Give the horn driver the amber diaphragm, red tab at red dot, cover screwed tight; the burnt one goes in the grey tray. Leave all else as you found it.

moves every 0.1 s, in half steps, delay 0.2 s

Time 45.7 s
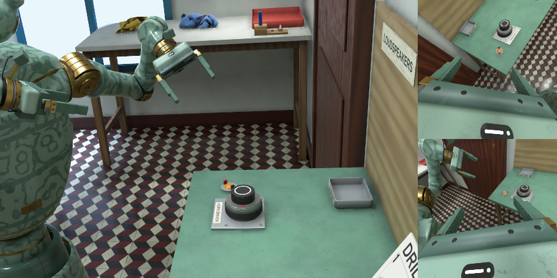C525 R417597512574540554559499419110e352614427 L482617576553563443415540466110e431638649

hold
R498494500 L498494500
R496482503e494484503 L498482502e495480507
R496468503e487468507 L496468503e490460512
R494456503498500498500e483458509 L494456503500500498500e492450514
R496448501e485454509 L496446503e500444512
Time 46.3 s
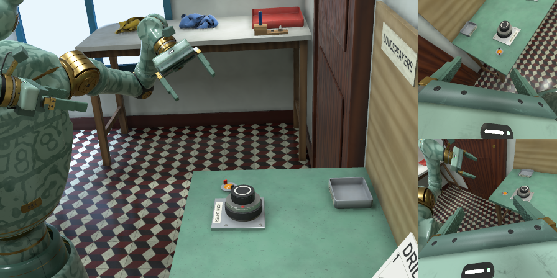C525 R416594512574540554559499420110e352612427 L482614576553563443415541466110e431636649

R500452500e485456509 L500450500e502444510
R500456500e483458509 L500456500e498448509
R500456500e483458507 L500456500e498450509
R500456500e483458507 L500454500e498450509
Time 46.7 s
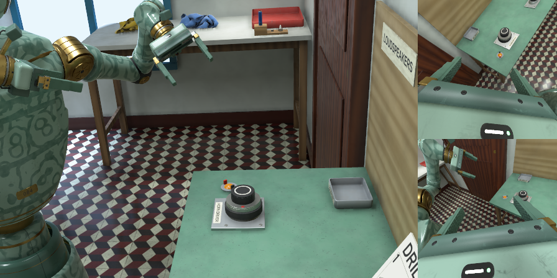C525 R416584513574540554559498420110e348602429 L481603577553563443415541466110e431623652

R500456500e485458507 L498456500e498450509
R500460500e485460507 L500460500e497452507
R500462500e485462507 L500462500e499454506
R502462498e485464507 L500462500e499456506
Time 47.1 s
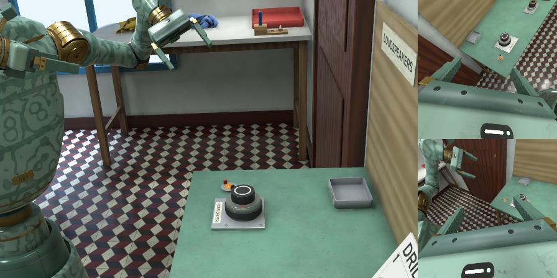C525 R416573513574540554559498420110e345592431 L481593577553563443415541466110e430612654

R502472498502500500500e485470507 L500472498e495462505
R502488498e487484505 L502486498500500502500e494476503
Re494496503
hold
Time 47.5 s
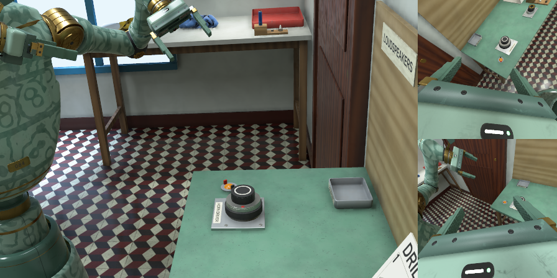C525 R416567513574540554559498420110e342585433 L482586576553563443415541466110e430602655

hold
hold
hold
L498498498
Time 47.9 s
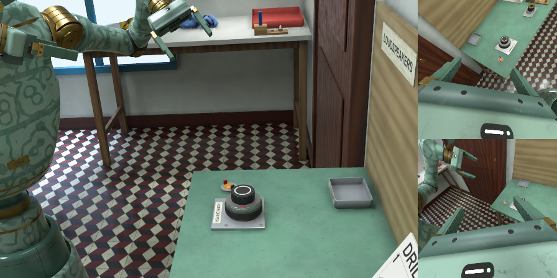C525 R417567512574540554559498420110e341584433 L482586576552564443415540466110e430601655

L497500493498504498500
L495498483496512499500
L490496471493518497500
L484496460489524498500
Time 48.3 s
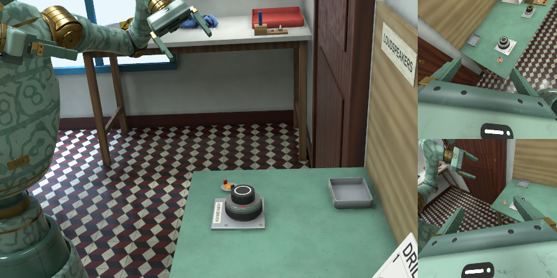C525 R417567512574540554559498420110e341584433 L481586575551563441414540468110e430601655

L478492449485530497500e505510493
L475488442481536496500e506508491
L469480435475540495500e508514486
L462470430468540494500e509518484
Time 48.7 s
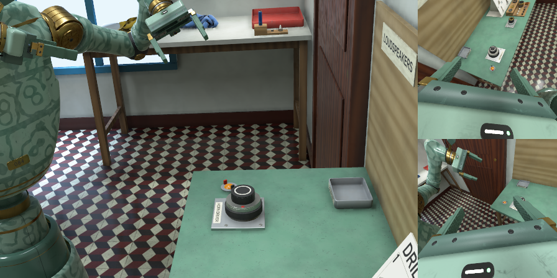C525 R417567512574540554559498420110e341584433 L478585565539556427410540483110e431603653

L460458428460540493500e511520482
R498498500500500502500 L458446429452540495500e514522477
L461434434447536498500e515522475
L471424444441528501500e515520475
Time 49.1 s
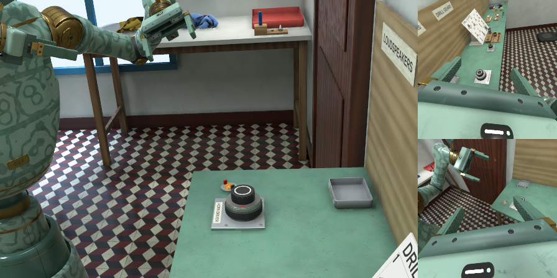C525 R416567512574540554559499420110e341584433 L470578550515533407409542500110e433606650

R500500500 L483416454436522506500e515522473
L501414465433512513500e516522468
L521420473437502520500e518522466
L545436479442492527500e520520466
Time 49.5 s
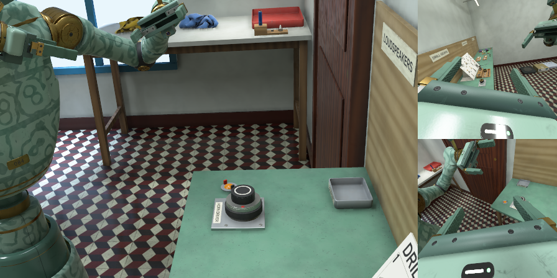C525 R417567512574540554559499420110e341584433 L464561538496490401408540500110e437610644

L568456481452484534500e521518463
L585480477463476540500e521516461
L594512470476472545500
L598546461489468551500e521508463
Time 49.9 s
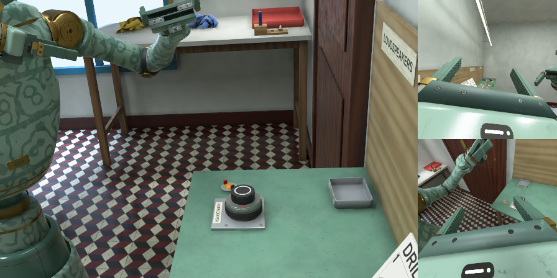C525 R417567512574540554559499419110e341584433 L476549533510452413403515481110e442613637

L593576454504468552500e521504463
L579606446522472551500e522500465
L558626444534476548500e522498467
L536640444543480545500e521496470
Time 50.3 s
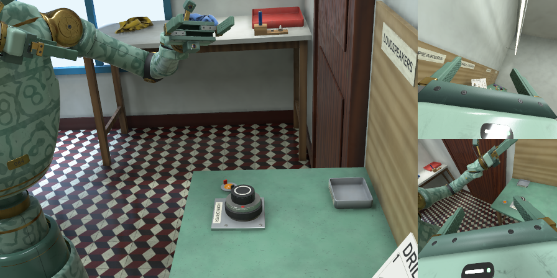C525 R417567512574540554559499419110e341584433 L497561524546459421411479459110e447615628

L515648450553486541500e521492470
L496650460558494536500e519490472
L480640471559500529500e518490476
L468628482558504525500e518488476
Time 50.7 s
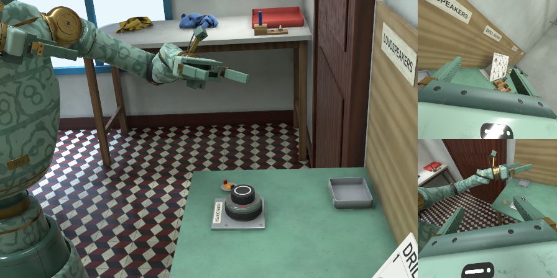C525 R417567512574540554559499419110e341584433 L504592512564504423427470438110e451615621

L462614491555508522500e516488479
L459600500550512517500e515490481
L460582506543514514500e511492484
L465566509539512513500
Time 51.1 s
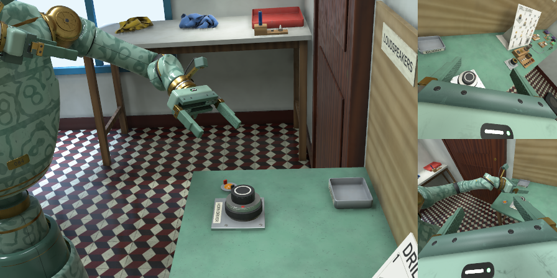C525 R417567512574540554559499420110e341584433 L498620508557546432429486431110e454613615

L471550510530510508500
L478538510523510506500
L485524509515506505500
L493510503509502502500
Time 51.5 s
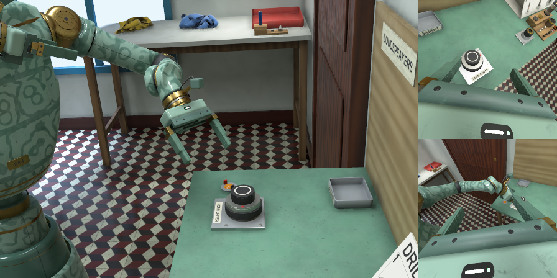C525 R417567512574540554559499420110e341584433 L491634510547567443424498435110e456612612

hold
hold
hold
hold
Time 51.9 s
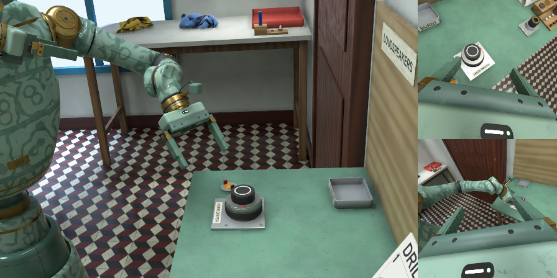C525 R417567512574540554559499420110e341584433 L489636511545571446423500437110e457611611

R498498502
R496498509504498501500
R494498520513494504500e503504504
R491494528522492508500e500502502
R487490537529490513500e502504502
R482488544536488516500e505508503
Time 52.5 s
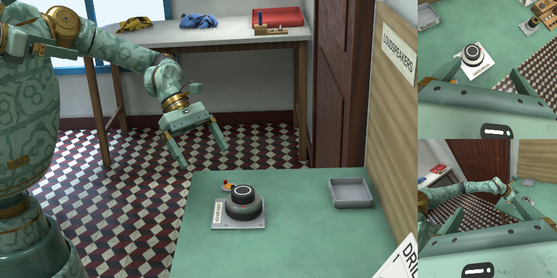C525 R416567515571538559562506421110e341585433 L489636511545571446423500437110e457611611

R481482549542486518500e507510505
R478472553552484525500e507510505
R476464554561482531500e507512507
R477454547566482536500e507514507
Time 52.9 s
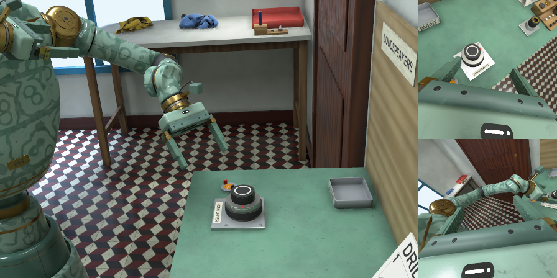C525 R412563525560527575566536434110e343586434 L489636511545571446423500437110e457612611

R482446536573482541500e507516507
R490438524580484548500e508518509
R502434510584486555500e510520510
R517434493587486561500e510520510
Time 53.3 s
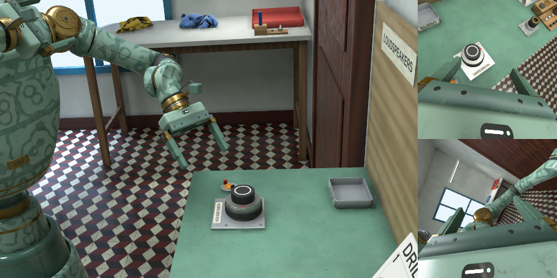C525 R408552535545498589554581475110e344588435 L489636511545571446423500437110e457611611

R534442473592488566500e508520511
R554454455595492569500
R572476441596494573500
R586504430596498577500
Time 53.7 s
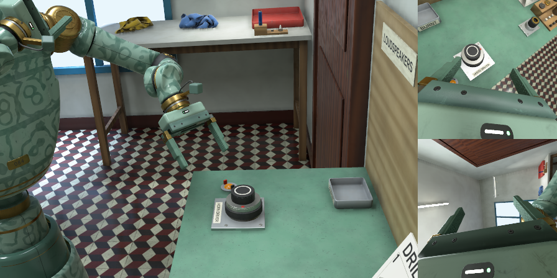C525 R413539531547460579508591541110e346592437 L489636511545571446423500437110e457611611

R595536423594504578500e509518513
R596570418595510579500e508516511
R587600422588514577500e509518513
R578628428582520578500e509518513
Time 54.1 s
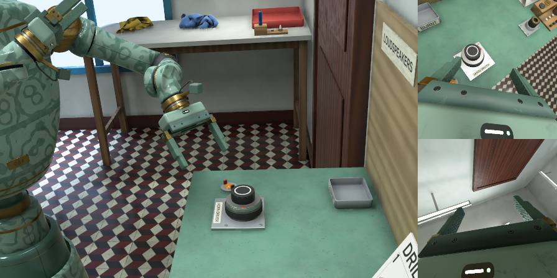C525 R433542515575450543469531590110e349597440 L489636511545571446423500437110e457611611

R559648436576526577500e509516513
R535660448565530573500e509516513
R512664457556532569500e509516513
R493658465547534564500e509514513
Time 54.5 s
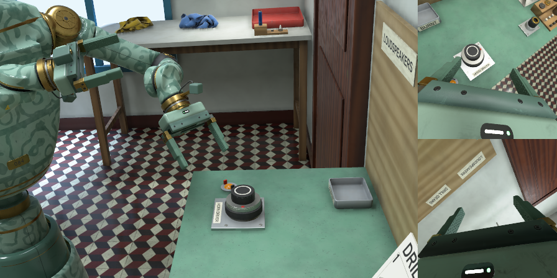C525 R449571500599487507488457589110e350601443 L489636511545571446423500437110e457611611

R474648472538534562500e509512513
R462634481529532557500e507512513
R452618485522530551500e506512511
R449600487515528546500e506510509
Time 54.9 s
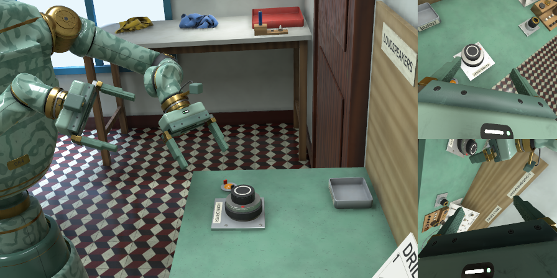C525 R446606492592535486535434566110e352605446 L489636511545571446423500437110e457611611

R449584489510524541500e506508509
R452568493504520534500e506508509
R458552494503516528500e505508507
R464540495502512522500e503506506
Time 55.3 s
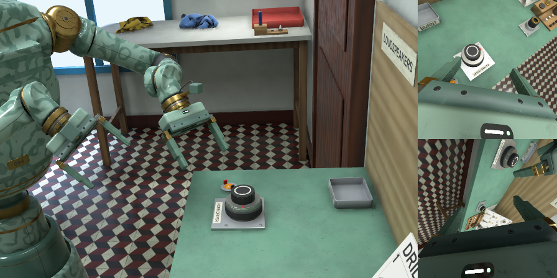C525 R436627490572565475567444549110e352607448 L489636511545571446423500437110e457611611

R471528497499508516500e503504506
R481518498498506513500e503502506
R489510498e503500504
R496502499500502502500
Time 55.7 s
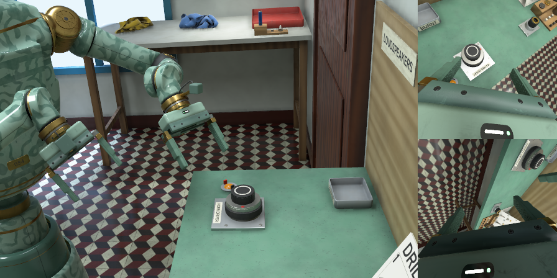C525 R429636489559575470579455543110e353609449 L489636511545571446423500437110e457612611

hold
hold
hold
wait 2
B501499502
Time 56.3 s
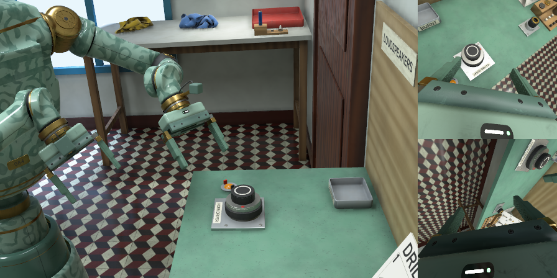C525 R428637489557576470580457542110e353609449 L489636511545571446423500437110e457611611

B504498505
B506497509
B509495512
B511493516
B514492519
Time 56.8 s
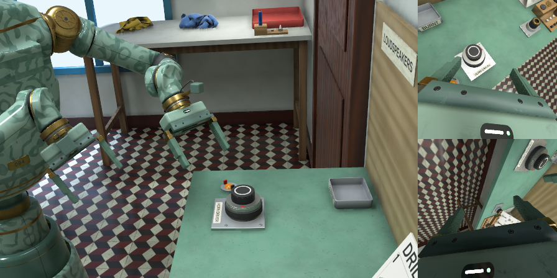C525 R429637488557576471579457543110e355609448 L491636512545571446424500436110e457611611

B516492522
L500500502 B518491526
B519489528
B521488530
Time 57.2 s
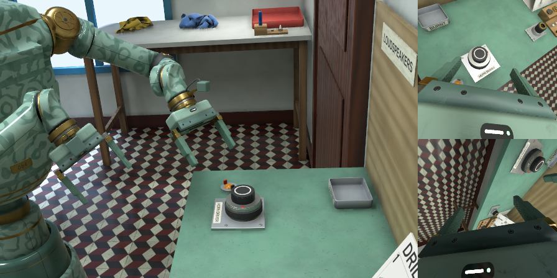C525 R436636487559576474577457547110e364609443 L495636514549571449427500431110e456611611

B523488533
B525487535
R500500502 B526486536
B527486537
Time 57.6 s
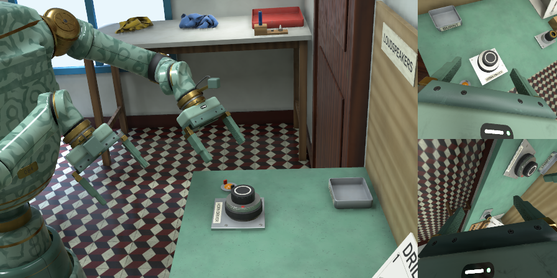C525 R446636487561576480572457554110e379609436 L503636519553571454434500425110e454611612

B527486538
B527485539
B528485540
B529485540
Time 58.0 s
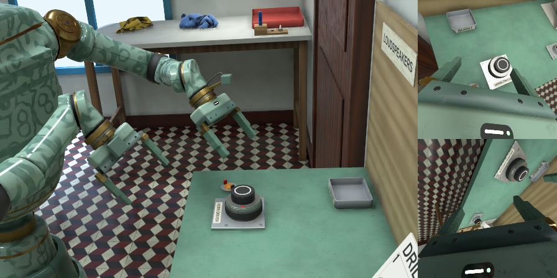C525 R458637487563576487565457562110e398609429 L511636526558571460443500418110e452611613

B528485540
B527486539
L498498500 B527486538
B526486536
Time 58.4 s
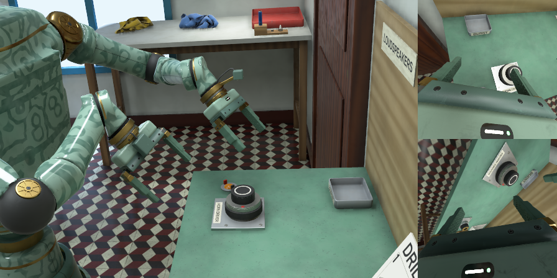C525 R471637489564577495557457570110e419609424 L519636534562571468454500411110e450611613

B525487535
B523488532
B521489530
B519489528
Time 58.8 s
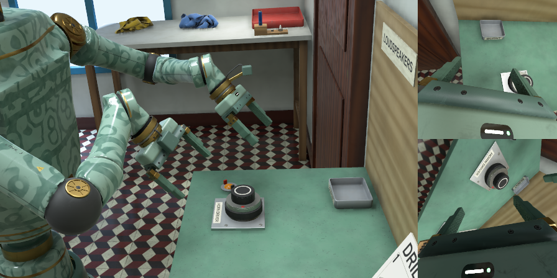C525 R483637493564577502549457576110e438609422 L526636543566571475464500407110e448611613

B517490525
B515492522
B514493519
B511494516
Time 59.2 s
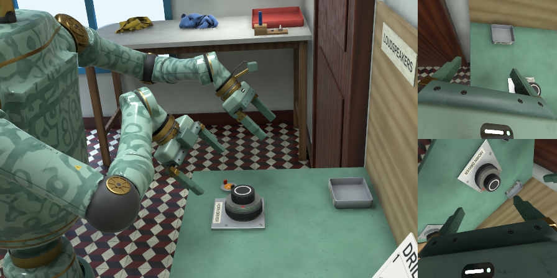C525 R492637496564577508542457580110e453609421 L530636550568571481473500404110e446611613

B509495512
B506496509
B503498505
hold
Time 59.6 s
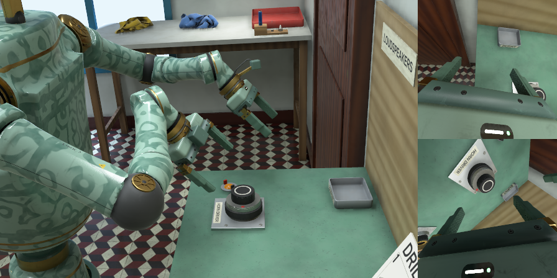C525 R497637499563577511538457582110e462609422 L532636554568571484478500403110e445611613

hold
hold
hold
R502502502501502504470
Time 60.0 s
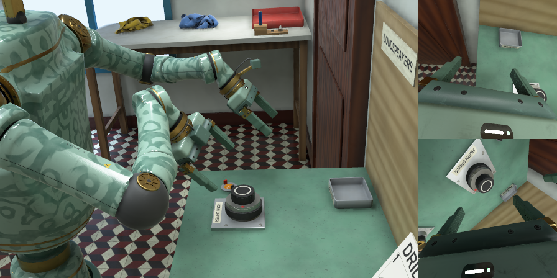C525 R498637499563576512537457582110e464609422 L532636555569571485478500402110e445611613

R505506503500506512500
R509512504500512520500
R514518508499516527500
R516518509500516531500
